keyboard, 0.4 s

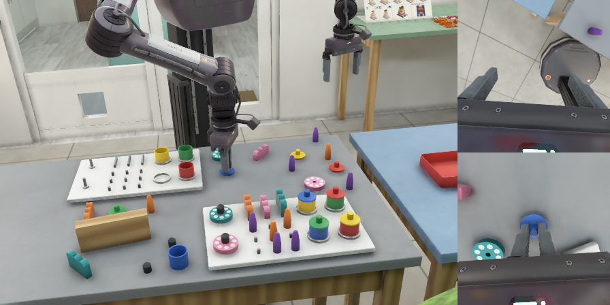R -42 662 1152, 0 100 0, -29 0 -96, 13. L 337 513 1453, 0 100 -1, -88 0 -48, 110. Base. Camera 686, -3 47 88, 100 5 0

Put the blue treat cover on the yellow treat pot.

R> a1 r19 x13
